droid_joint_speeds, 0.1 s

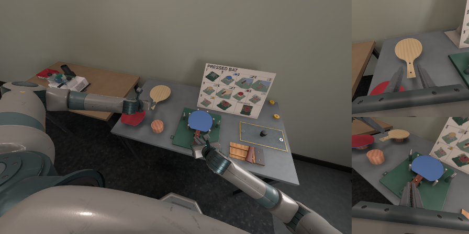R joints 22 26 -67 125 -2 -73 -134, 498 11 895, 65 37 -67, 50 -87 0, 5. L joints 66 61 -102 111 7 -49 -88, 667 368 930, 76 0 -65, 0 -100 1, 49. Torso joints 841. Base. Camera 127 23 1564, 59 18 -79, 29 -96 0

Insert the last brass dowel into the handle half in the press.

[-0.01, 0.04, 0.03, -0.01, 0.06, 0.10, 0.03, 1.00, -0.01, -0.08, 0.00, -0.18, 0.01, 0.10, 0.00, 0.61, 0.000, 0.000, 0.000, 0.00]
